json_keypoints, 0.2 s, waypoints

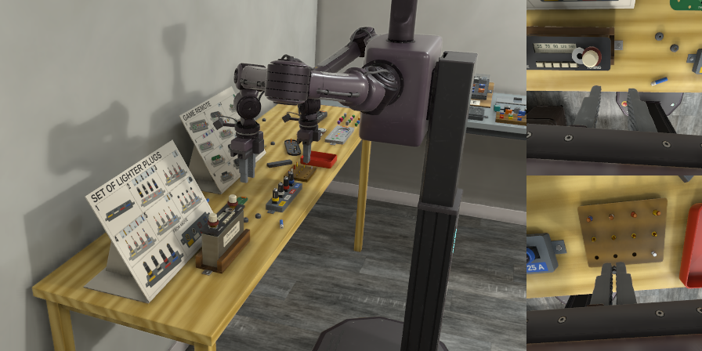R 391 -239 874, 0 0 -100, 1 -100 0, 5. L 400 277 1009, 0 0 -100, -6 -100 0, 32. Base. Camera -217 1651 1661, 35 -85 -40, -92 -39 1
{"right": {"points": [391.1, -238.8, 994.4, 391.1, -226.3, 874.4, 391.5, -250.8, 874.4]}, "left": {"points": [399.8, 276.2, 1129.4, 398.0, 251.0, 1009.3, 401.1, 302.5, 1009.5]}, "base": [0.0, 0.0, 0.000]}

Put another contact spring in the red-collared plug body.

{"right": {"points": [396.6, -181.1, 1009.9, 396.3, -167.9, 889.9, 396.6, -193.9, 889.9]}, "left": {"points": [400.5, 277.3, 1128.8, 398.6, 251.9, 1008.8, 401.8, 303.4, 1008.9]}}
